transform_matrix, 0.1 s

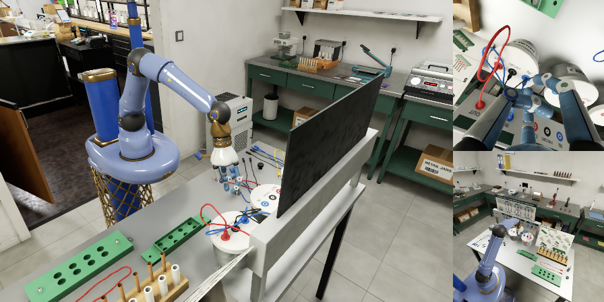R 622 -7 206, 28 -12 -95, 13 99 -9, 26, tips 0 28 102, 15 9 147, -15 8 147. Base. Camera 1102 -564 794, -57 64 -51, 75 67 2
matrix: -0.952 0.134 0.277 0.622 0.103 0.987 -0.123 -0.007 -0.289 -0.089 -0.953 0.206; gripper: 0.026; thumb: 0.000 0.028 0.102; index: 0.015 0.009 0.147; middle: -0.015 0.008 0.147
base: 0.000 0.000 0.000

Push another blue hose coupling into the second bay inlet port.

matrix: -0.891 0.429 0.150 0.606 0.424 0.903 -0.067 -0.004 -0.164 0.004 -0.986 0.203; thumb: 0.000 0.029 0.103; middle: -0.014 0.009 0.146
